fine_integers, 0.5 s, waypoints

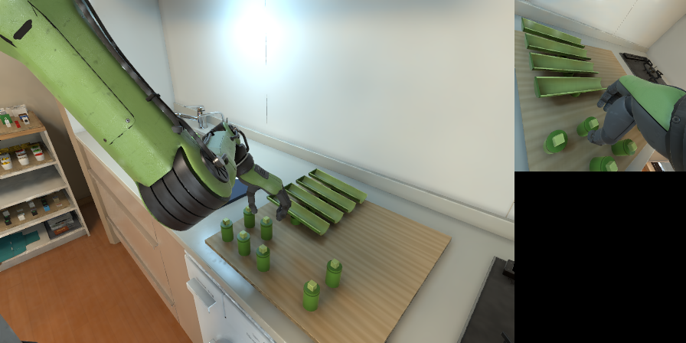R 313 -453 99, 0 2 -100, -2 -100 -2, 48, tips 15 15 124, 21 78 125, 3 79 125, -12 79 122. Base. Camera -267 -493 532, 87 9 -48, 9 -100 -3
31259,-45313,9930,-31176,279,57,4845,1543,1514,12421,2064,7850,12499,348,7869,12512,-1246,7940,12153,0,0,0

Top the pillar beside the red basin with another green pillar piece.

31144,-45226,7783,-30938,251,87,3978,1543,2014,12421,2064,7450,12499,447,7369,12512,-1246,7440,12153,4,-1,2
